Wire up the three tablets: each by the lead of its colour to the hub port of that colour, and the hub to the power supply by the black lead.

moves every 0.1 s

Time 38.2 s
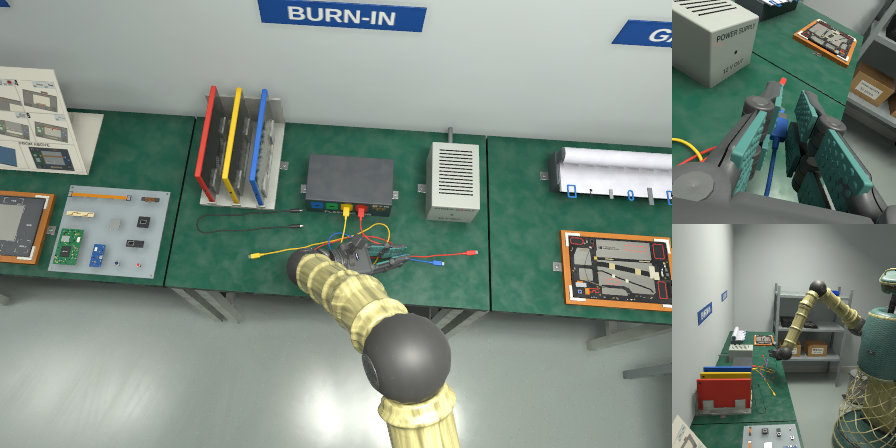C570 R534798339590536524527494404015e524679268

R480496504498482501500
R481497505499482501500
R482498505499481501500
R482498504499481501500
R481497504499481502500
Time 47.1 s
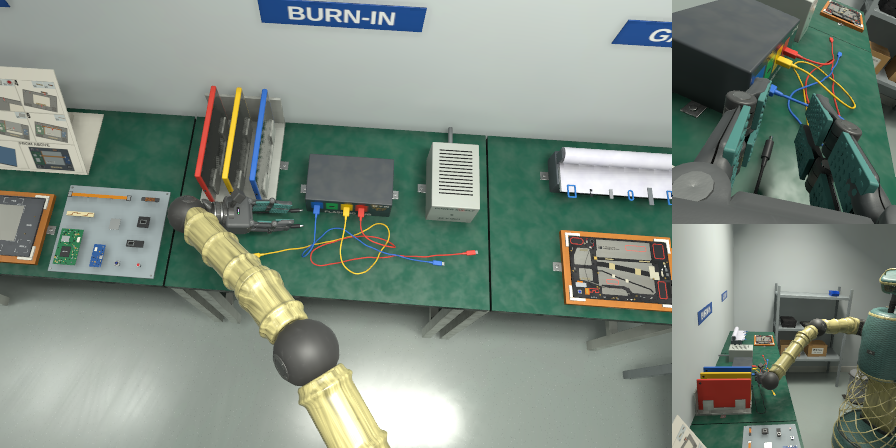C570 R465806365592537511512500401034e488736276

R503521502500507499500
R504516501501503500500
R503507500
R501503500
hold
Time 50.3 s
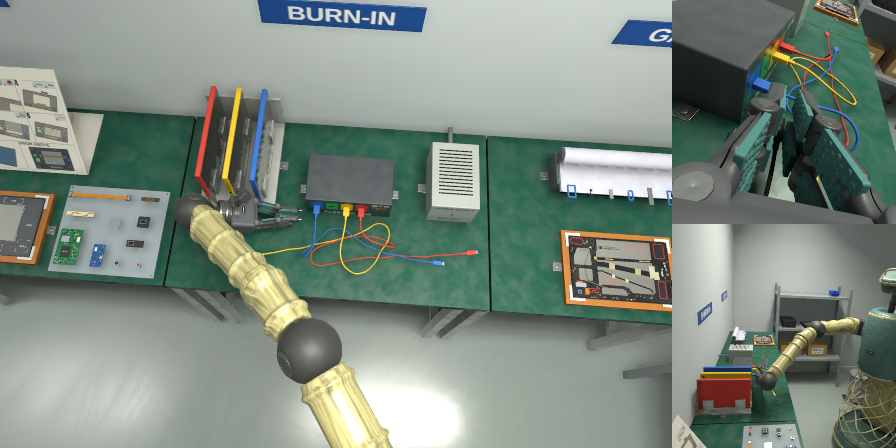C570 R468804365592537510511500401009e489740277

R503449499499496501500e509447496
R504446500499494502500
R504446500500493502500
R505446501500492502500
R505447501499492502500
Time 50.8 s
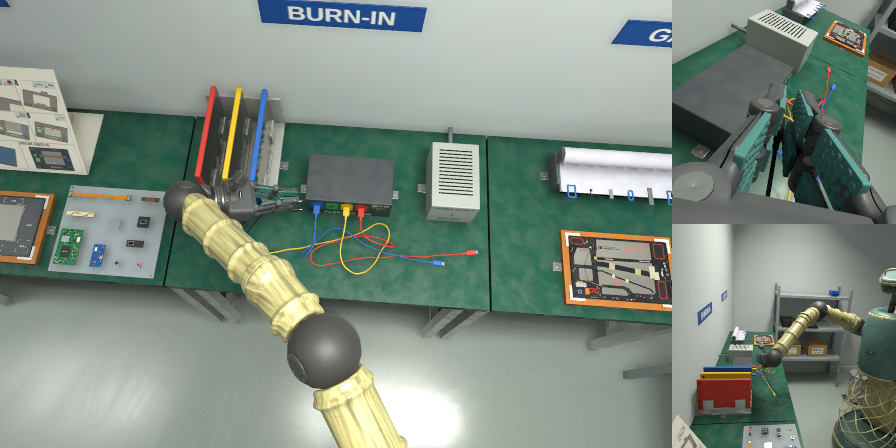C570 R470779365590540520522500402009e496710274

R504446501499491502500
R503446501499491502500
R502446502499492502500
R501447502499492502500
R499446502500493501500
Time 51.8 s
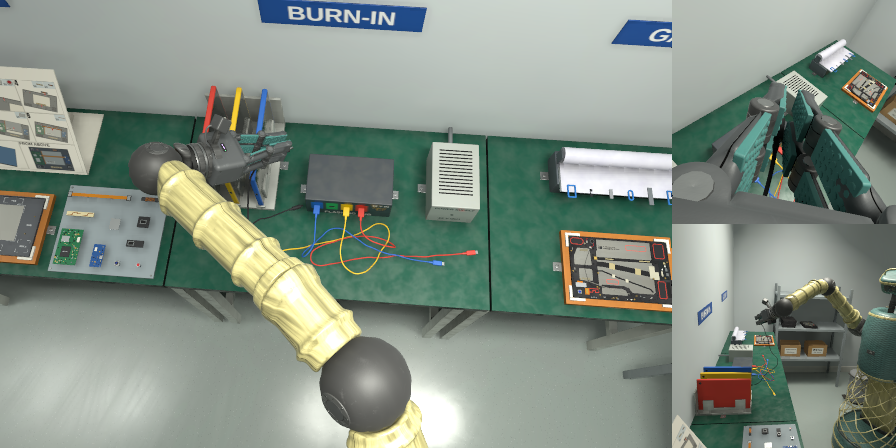C570 R470720368578545543549499413009e510674260

R498446501500493501500e505479485
R500446501500493501500
R503447502500492501500
R507449503499492500500
R512455502499493500500
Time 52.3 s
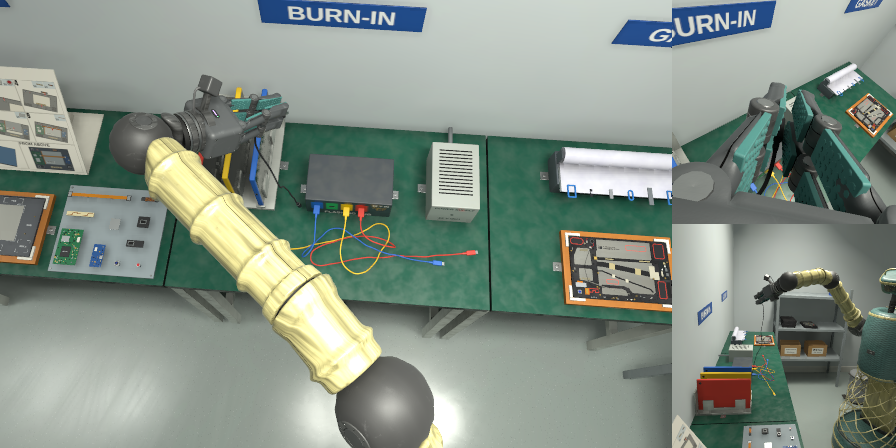C570 R471689369570547554562499421009e515664253

R515464502500493501500
R514475501500495501500
R510484501500497500500
R504493501500498500500
hold
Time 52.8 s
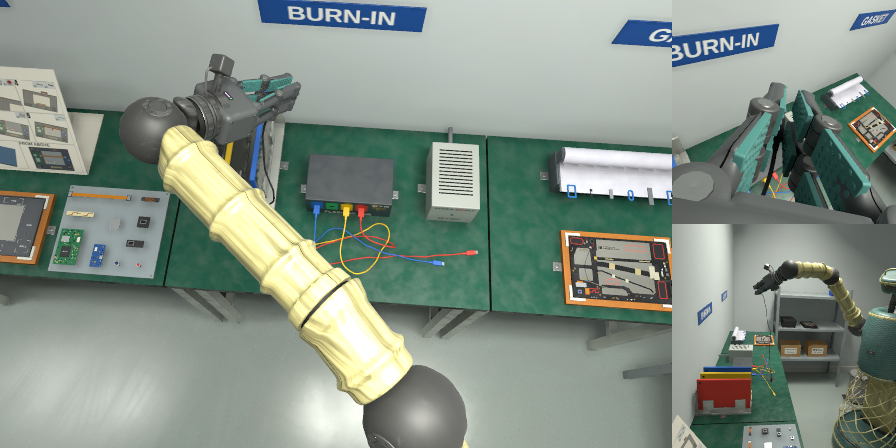C570 R477679370565548559567500426009e523658250

hold
hold
hold
hold
hold
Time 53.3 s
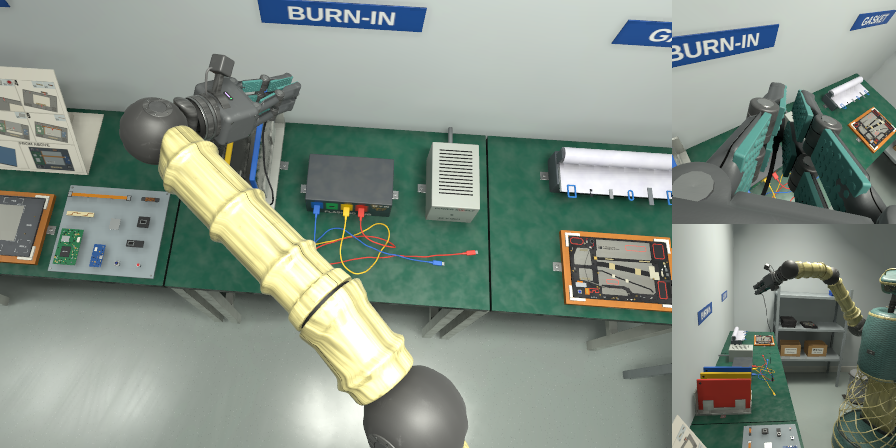C570 R477679369565548559567500426009e523658250

hold
hold
hold
hold
hold
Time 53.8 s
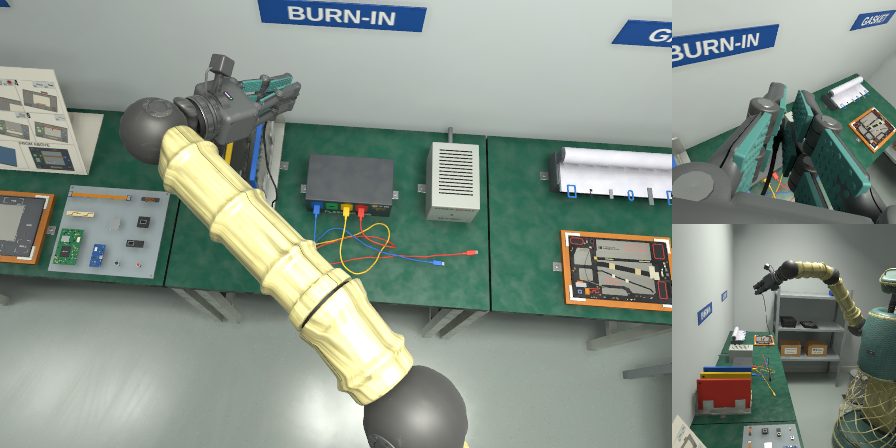C570 R477679369565548559567500426009e523658250

hold
hold
hold
hold
hold
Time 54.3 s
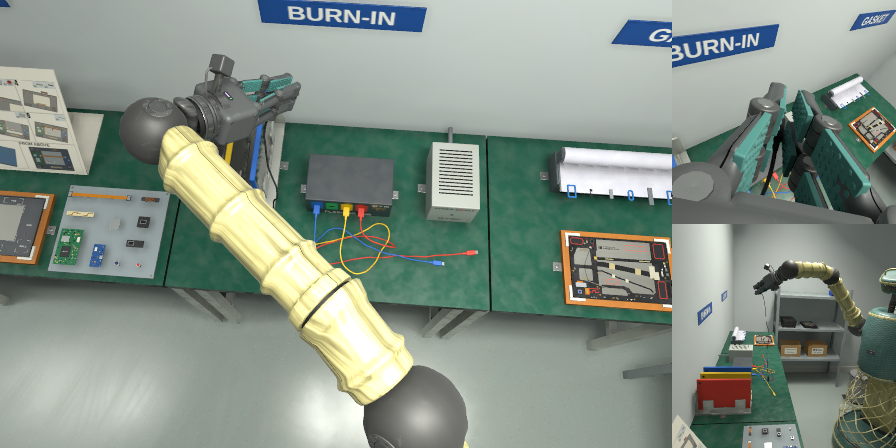C570 R477679369565548559567500426009e523658250

hold
hold
hold
hold
hold
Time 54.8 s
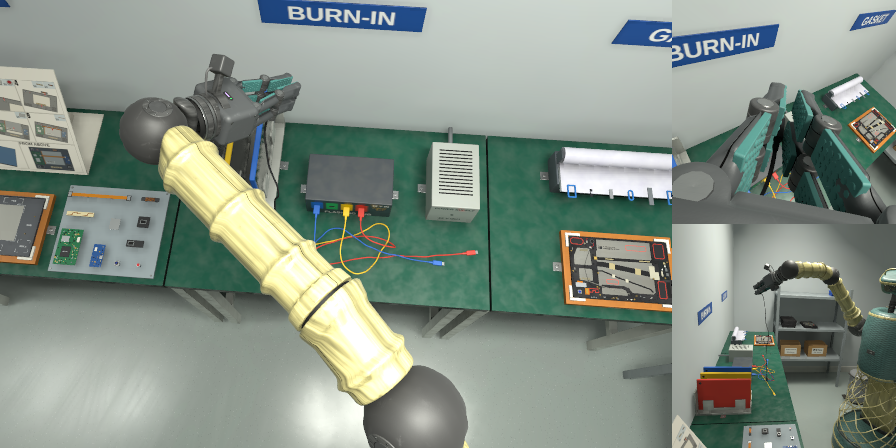C570 R477679369565548559567500426009e523658250

hold
hold
hold
hold
hold
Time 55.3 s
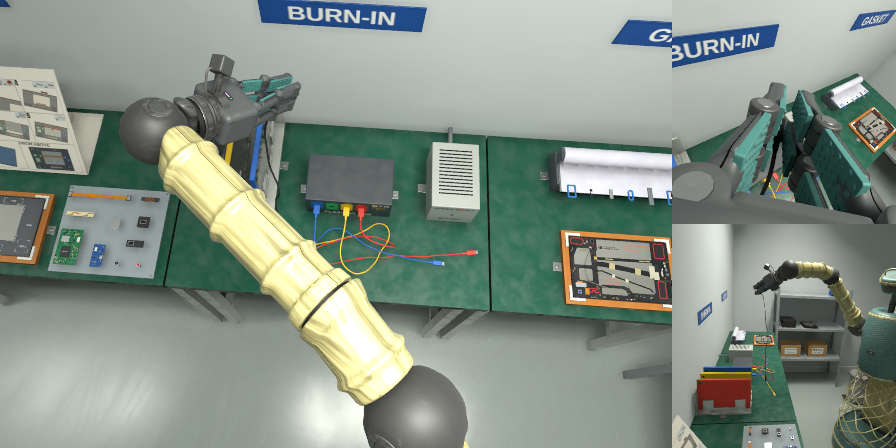C570 R477679369565548559567500426009e523658250

hold
hold
hold
hold
hold
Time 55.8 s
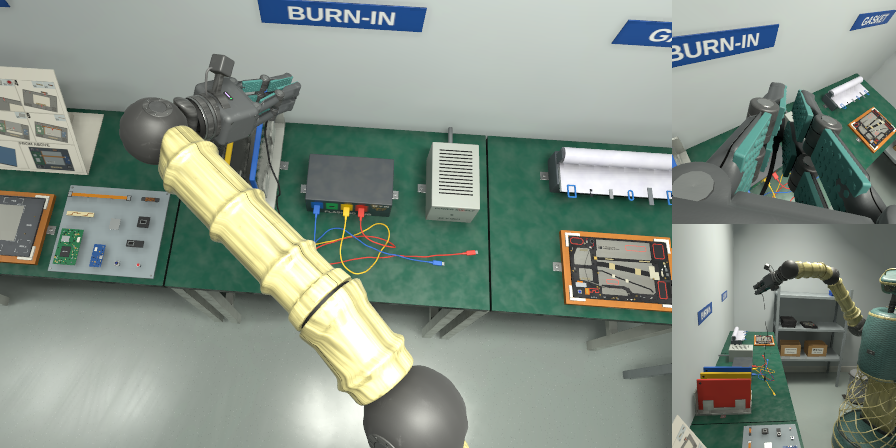C570 R477679369565548559567500426009e523658250

hold
hold
hold
hold
hold
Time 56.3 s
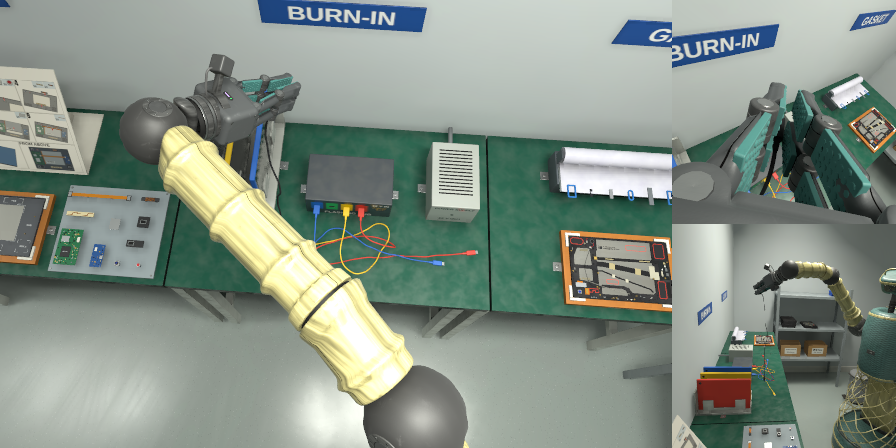C570 R477679369565548559567500426009e523658250

hold
hold
hold
hold
hold
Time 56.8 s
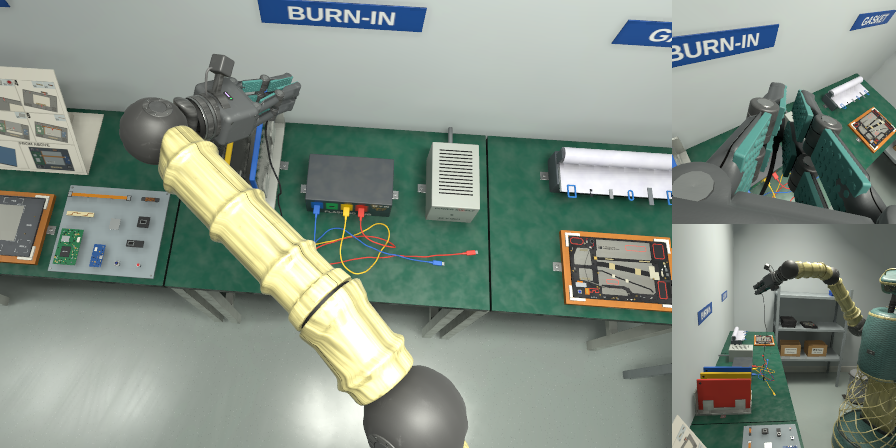C570 R477679369565548559567500426009e523658250

hold
hold
hold
hold
hold
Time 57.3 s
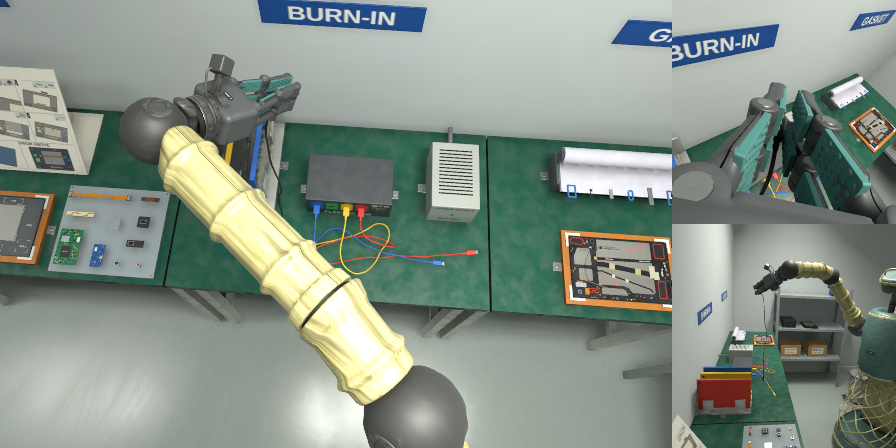C570 R477679369565548559567500426009e523658250

hold
hold
hold
hold
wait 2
R508494499500498500500
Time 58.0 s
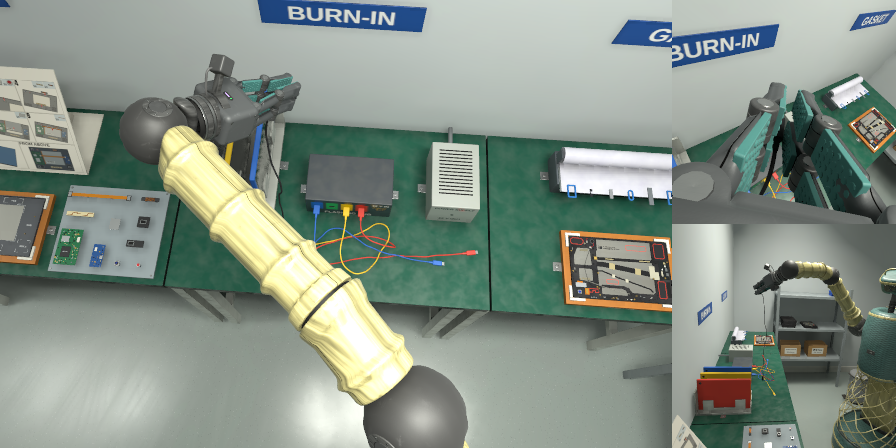C570 R477679369565548559567500426009e523658250

R516487499499496500500
R527482498499494501500
R535483499499493501500
R543484498499492501500
R549487497499491502500
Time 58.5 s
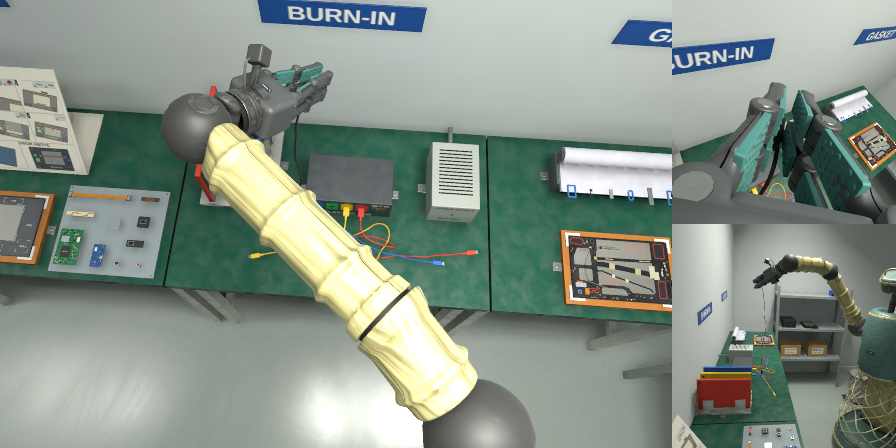C570 R489672369559549564574499433009e542650245

R553491496499491502500
R554495495499492501500e558490483
R553499495499493500500e556493483
R552501494499494501500e556497484
R553503493499495501500
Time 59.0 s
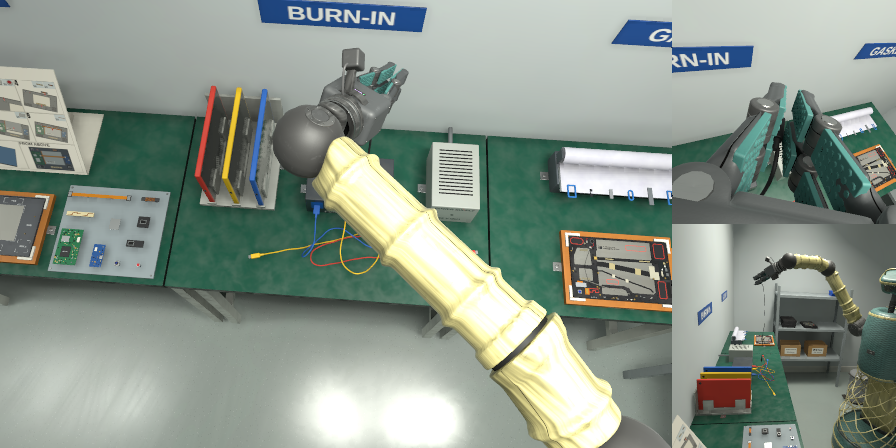C570 R521669367547551572584500445009e575645236

R553506493499495501500
R553508493499496500500
R552508492499496500500
R552509493499496500500
R552509494499496500500
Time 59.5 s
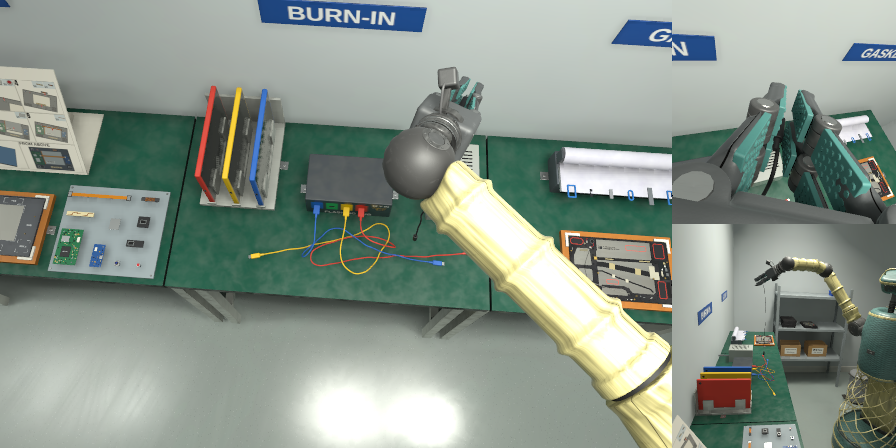C570 R551673364540552575588500453009e604650228

R552509496499496500500
R551509498499497500500
R549507500500497500500e549535498
R547505502500497500500e552547507
R549505507499497501500e546549509
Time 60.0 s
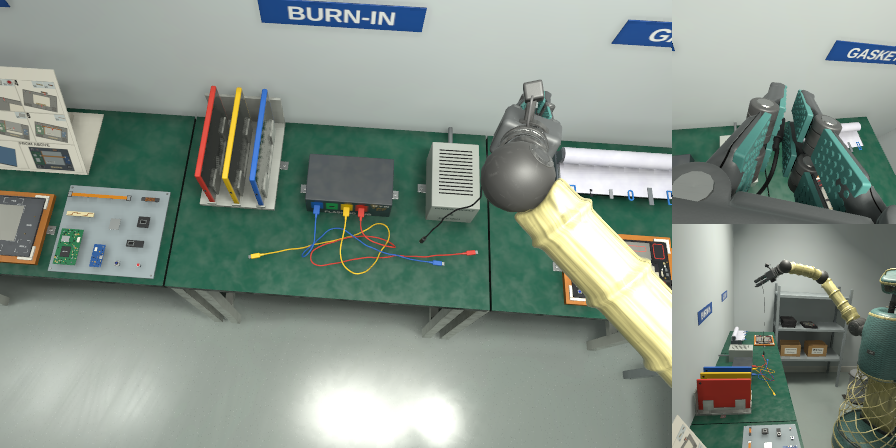C570 R575676364535552577591500459009e631666225

R551502511500497500500e538544507
R549497515e531544511
R547494517500498500500e524545516
R547493522500498500500e517543519
R547491525501498499500e510538520
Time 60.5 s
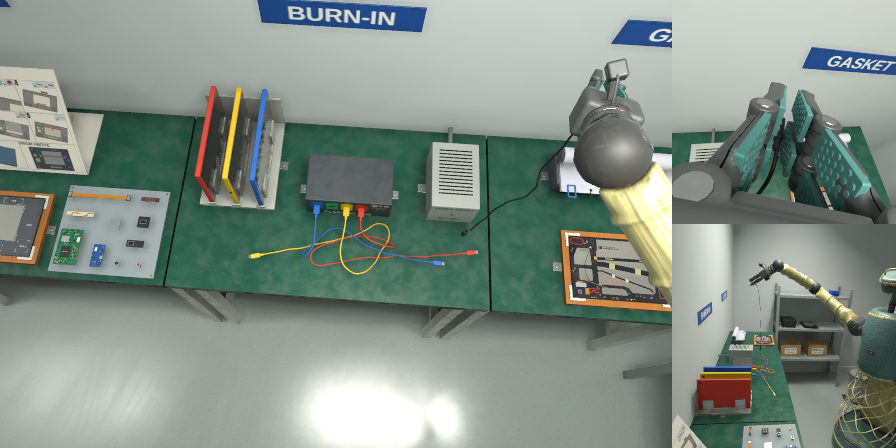C570 R605675373530554578593500464009e646690233

R546490528501498499500e503529521
R543489529500498500500e496517517
R541491529500498500500
R538495528501498499500
R526510518502498499500
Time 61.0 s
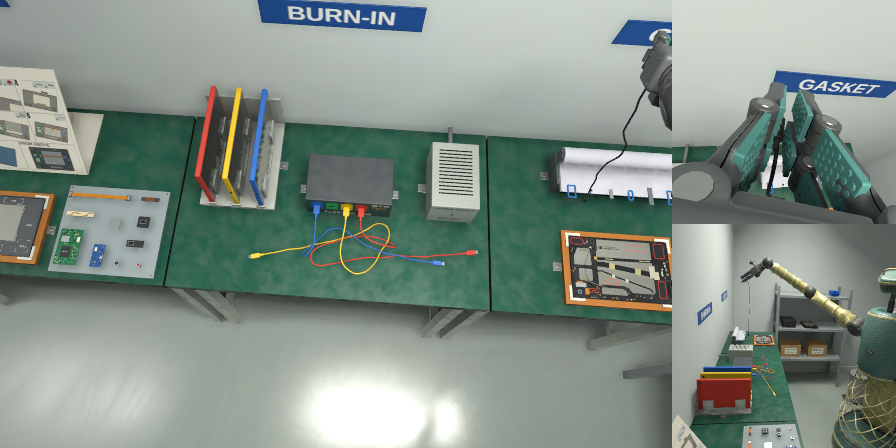C570 R631673390527555579595500468009e643697241

R509530503501498499500
R494542490501498499500
R483544482501498500500
R475545479500498500500
R471544479e520541493
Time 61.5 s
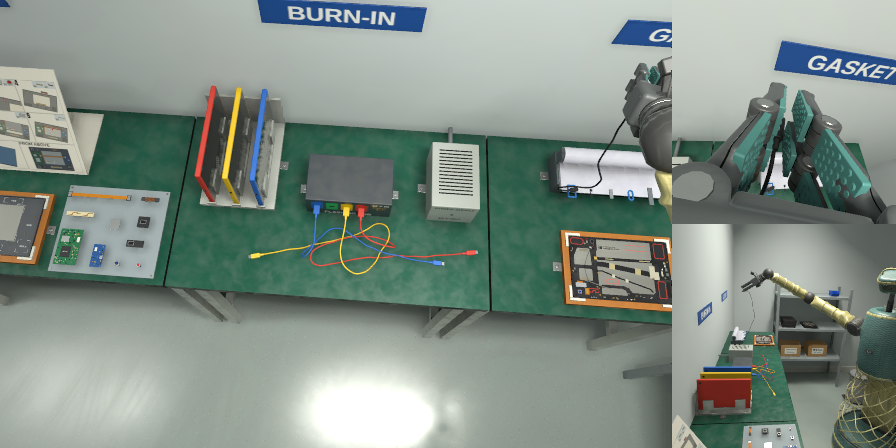C570 R630694386525553581596500471009e655712236

R468543480e516540496
R466542483500499500500
R463541487
R460539491
R457539496500500499500
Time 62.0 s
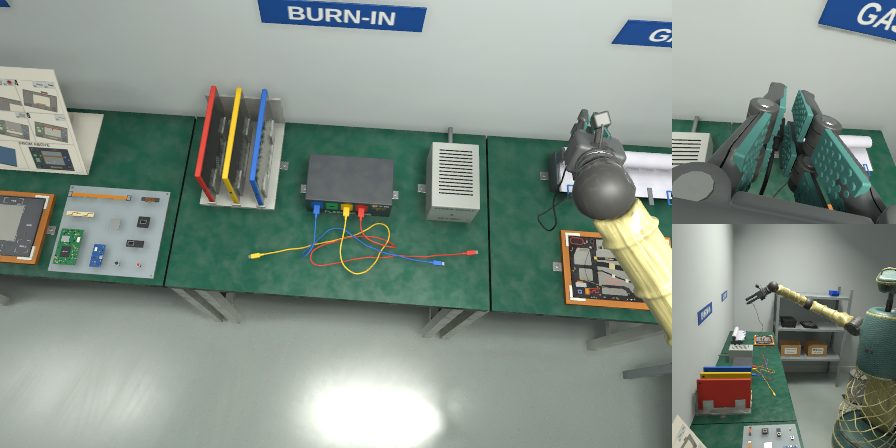C570 R616715379524553582596500472009e659725235

R457537501501500499500
R457535504
R458535507501499500500
R459535509501499500500
R460536509501499500500e486492515
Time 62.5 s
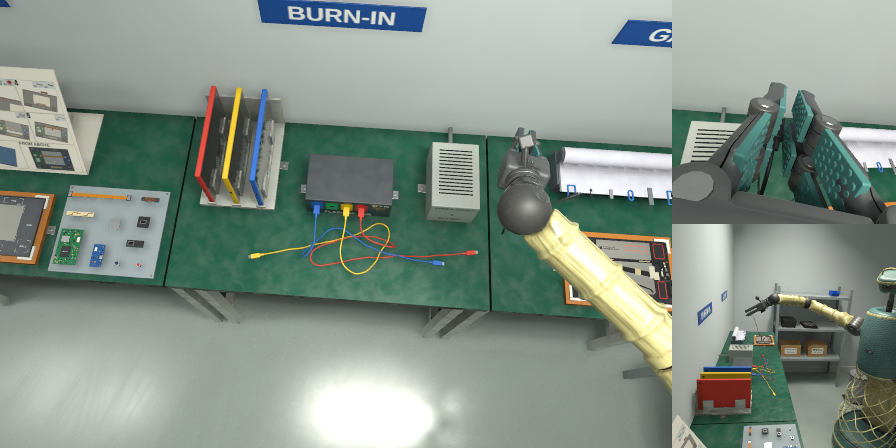C570 R590736381525550583596499472009e653721242

R462537508501499500500
R464539507501499500500
R467541505502499500500
R469543503
R471544498501498500500
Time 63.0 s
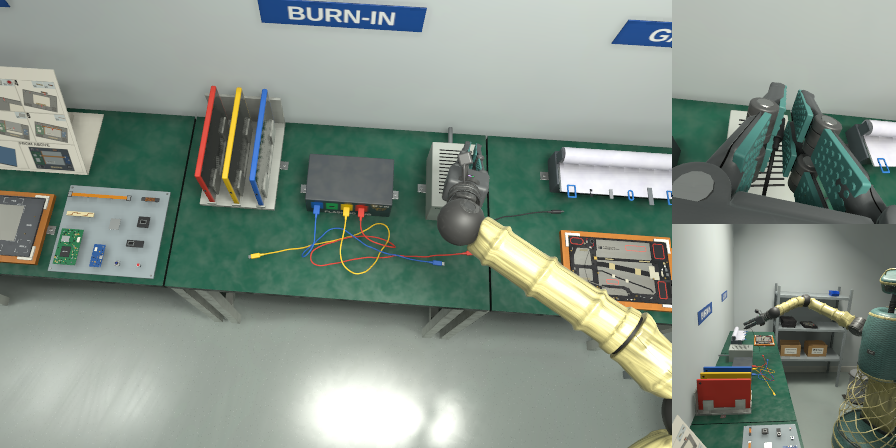C570 R569757384524548584596499473009e643717252

R467541493502497500500
R464539486502497500500
R465538482502497499500
R466537479502497499500
R468535476502496500500
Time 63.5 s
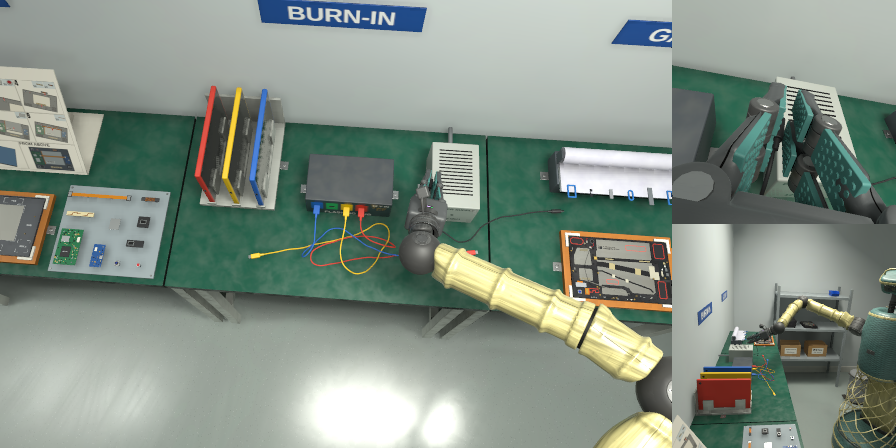C570 R551779376520544587597499478009e635719260

R470534473503495500500
R469531470503493500500
R466529468503493499500
R466528468503493499500
R470528473503494500500
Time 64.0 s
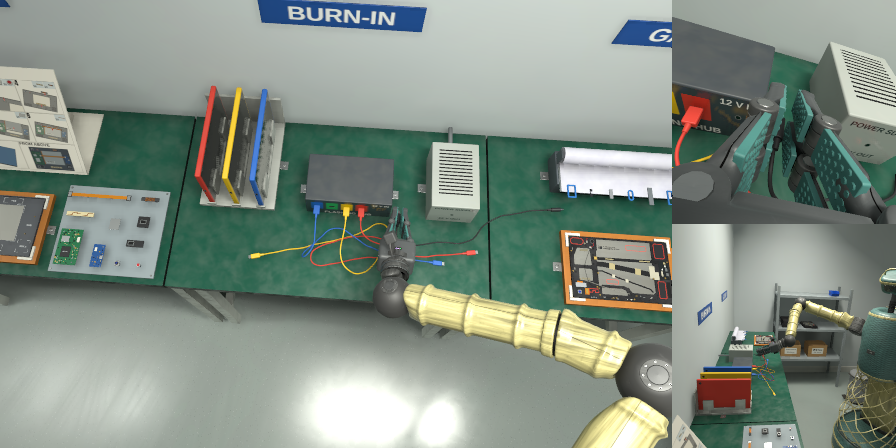C570 R534797360511539591599499489009e630723266

R475526479503495500500
R481521485503497500500
R486514491
R492507495501499500500
hold
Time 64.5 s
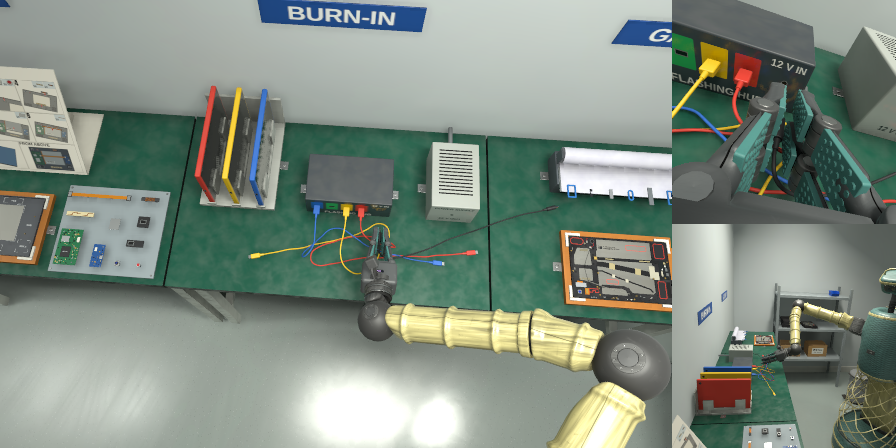C570 R525807353506535593600500494009e623727271

hold
hold
R499500500
hold
hold
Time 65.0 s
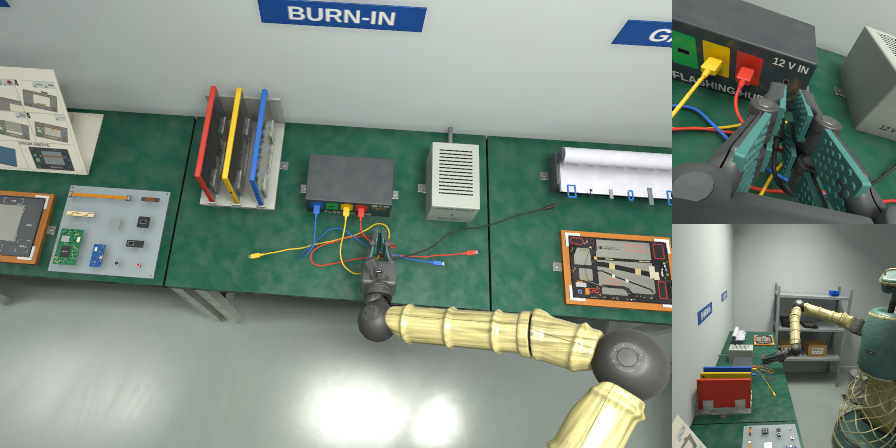C570 R525807353505535594600500494009e623727272

hold
hold
hold
hold
hold
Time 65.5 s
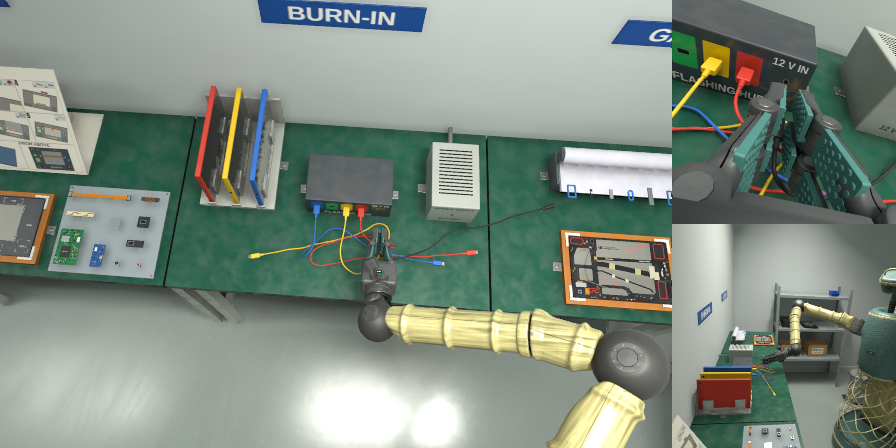C570 R525807353505535594600500494009e623727272

hold
hold
R500499501
R500499507
R501500514
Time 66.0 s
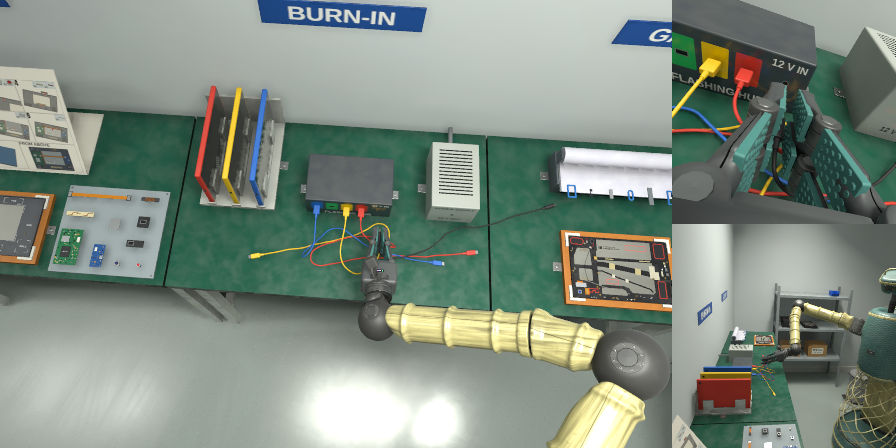C570 R525807354505535594600500494009e623727272

R501500519
R501499520
R501499517
R501499513
R501499510
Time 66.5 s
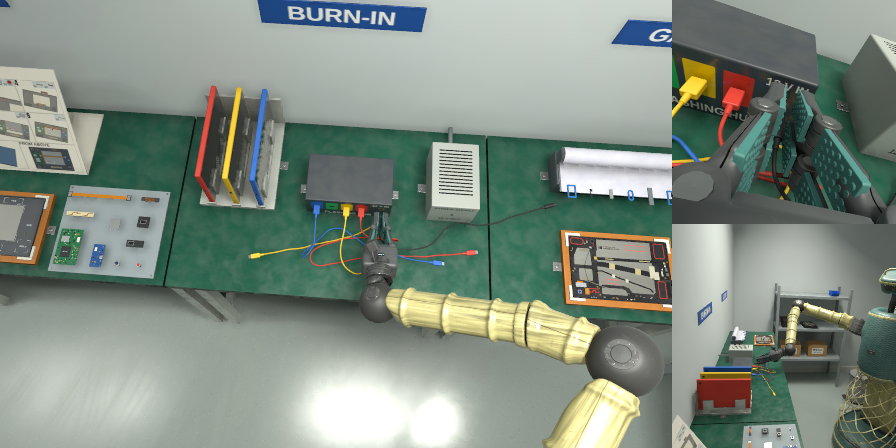C570 R526807364505535594600500494009e621727273

R500500507
R500500505
R500499505
R500499505
R500500505501500500500
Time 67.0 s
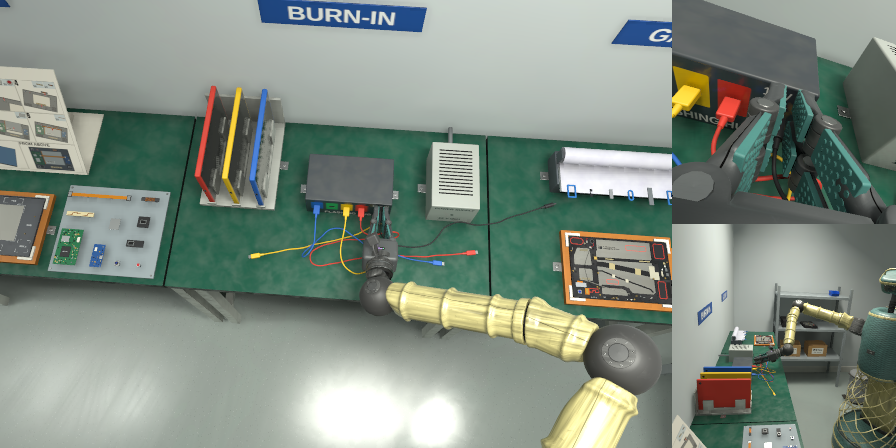C570 R526807367505535593600500494009e620726274

R500500507502500500500
R501500508502501500500
R501500508
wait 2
R501500508
R501500510503500499500
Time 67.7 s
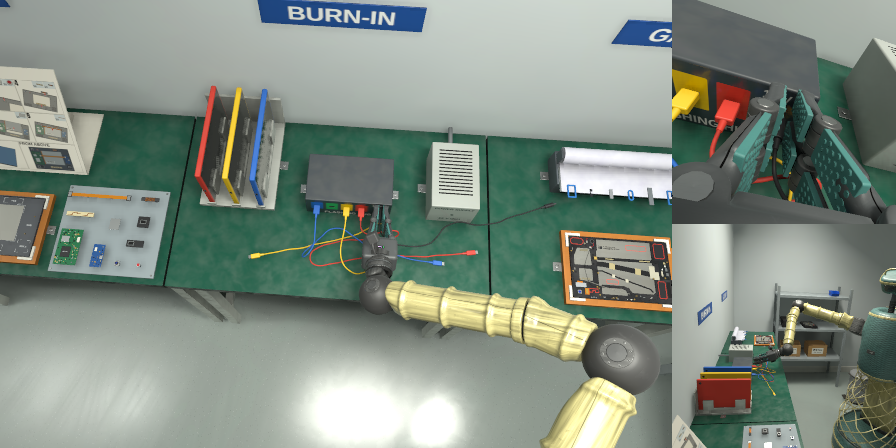C570 R526807367506535593600500494009e619727274

R501500511
R501500511503500500500
hold
hold
R501499506502500500500
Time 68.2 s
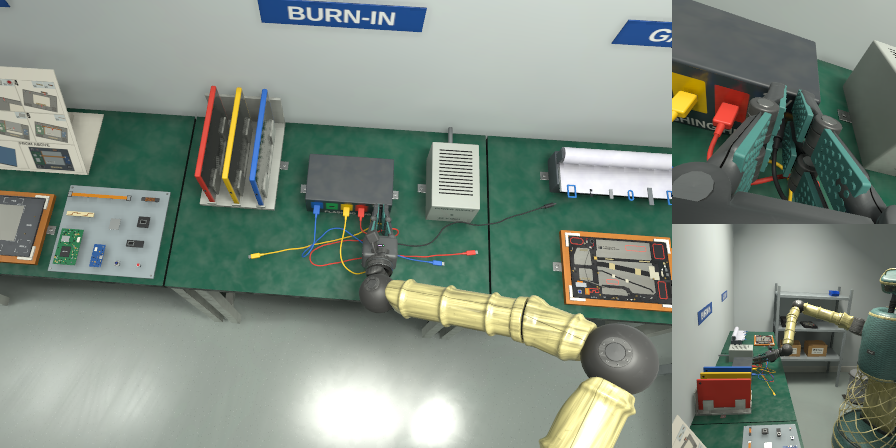C570 R526807368506534594600500494009e619727274

R501499504501500500500
R500499502500500500500
R500499500
R500499499500500500500
R500499498
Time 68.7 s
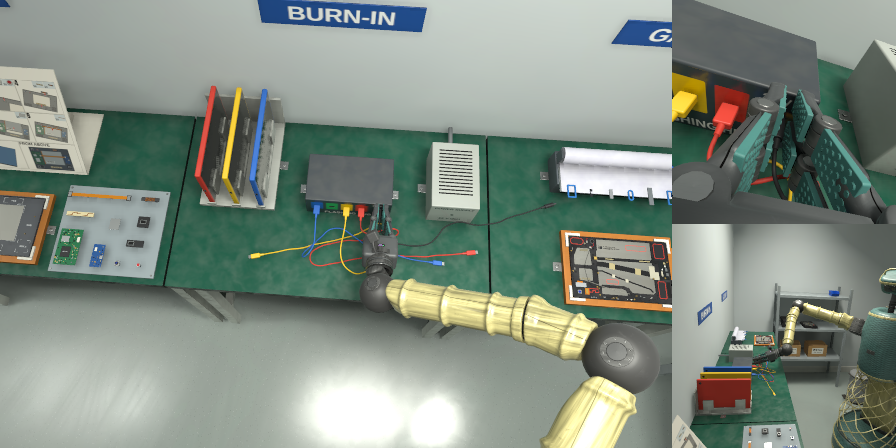C570 R526807369505535593600500494009e619726274

hold
hold
R500499499500501500511
R500499500
hold
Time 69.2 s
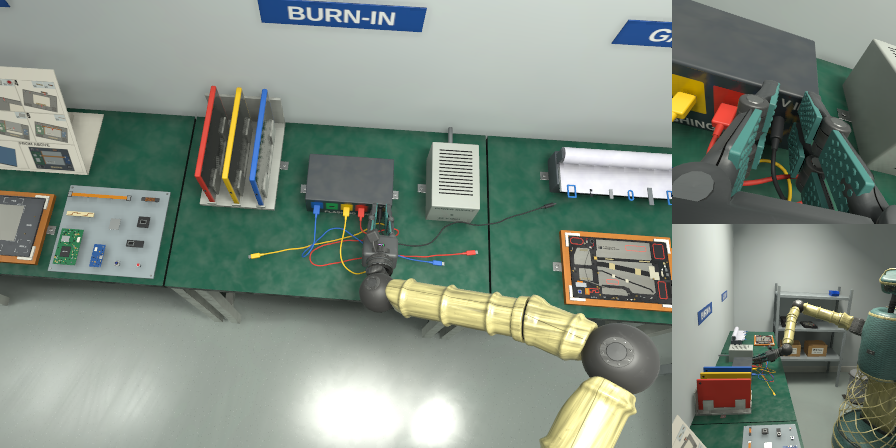C570 R526807369506535593600500494021e619726274

R499499499
R500493493
R501487487
R504483484499505500500
R507484484499511501500
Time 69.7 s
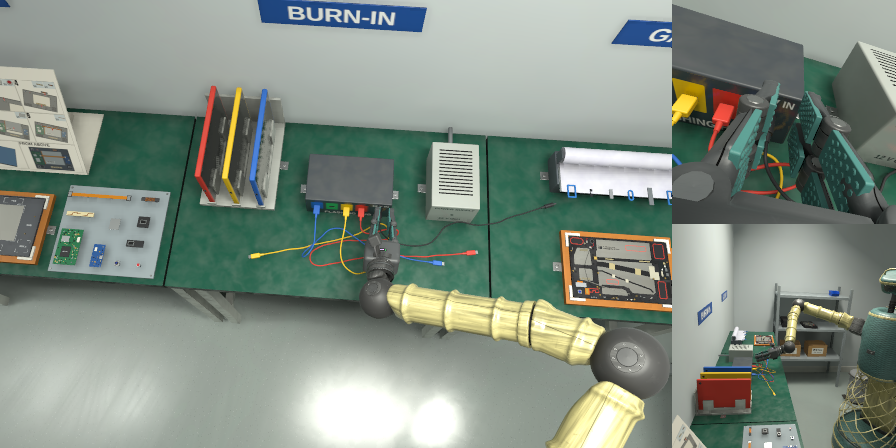C570 R528802363510536593599500489021e622725272

R509485486499515502500
R512486487498517502513
R513488488498518502500
R513492489498519501500
R512494491498519501500
